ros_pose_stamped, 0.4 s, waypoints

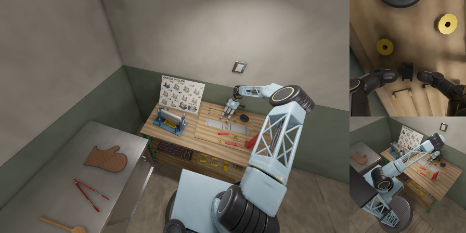R 893 -61 885, -1 0 -100, -94 35 0, 35, tips 0 -30 158, 30 125 157, 0 28 160, -30 119 162. Base. Head 17 52. Camera 13 248 1775, 59 17 -79, 29 -96 1
pose: {position: {x: 0.8929, y: -0.0614, z: 0.8854}, orientation: {x: 0.569, y: -0.822, z: 0.000, w: 0.004}}
gripper: {position: 0.0346}
thumb: {thumb_x: 0.0000, thumb_y: -0.0301, thumb_z: 0.1577}
index: {index_x: 0.0303, index_y: 0.1246, index_z: 0.1570}
middle: {middle_x: 0.0000, middle_y: 0.0278, middle_z: 0.1602}
ring: {ring_x: -0.0303, ring_y: 0.1187, ring_z: 0.1622}
base: {forward: 0.0000, left: 0.0000, turn_left: 0.000}
head: {pan: 0.289, tilt: 0.901}

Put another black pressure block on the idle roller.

pose: {position: {x: 0.8930, y: -0.0614, z: 0.8856}, orientation: {x: 0.569, y: -0.822, z: 0.000, w: 0.004}}
gripper: {position: 0.0225}
thumb: {thumb_x: 0.0000, thumb_y: -0.0251, thumb_z: 0.1577}
index: {index_x: 0.0303, index_y: 0.1244, index_z: 0.1567}
middle: {middle_x: 0.0000, middle_y: 0.0205, middle_z: 0.1602}
ring: {ring_x: -0.0303, ring_y: 0.1243, ring_z: 0.1565}
head: {pan: 0.287, tilt: 0.901}
